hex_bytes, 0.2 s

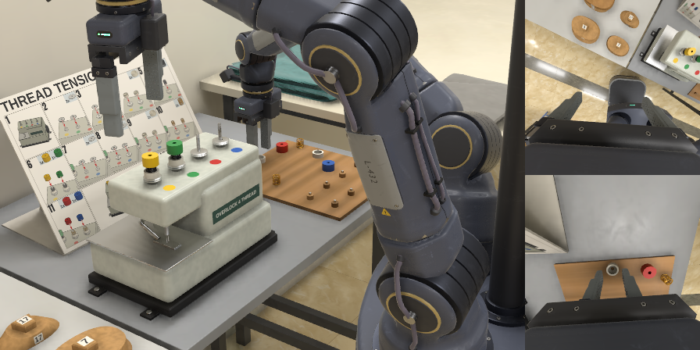R -31 764 1729, 0 100 0, 59 0 81, 35. L -166 378 983, 0 100 0, 28 0 96, 110. Base. Camera 808, -1 43 90, 100 3 0

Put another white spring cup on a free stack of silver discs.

80F7FF89E800800800AED800800800800800800000800800800
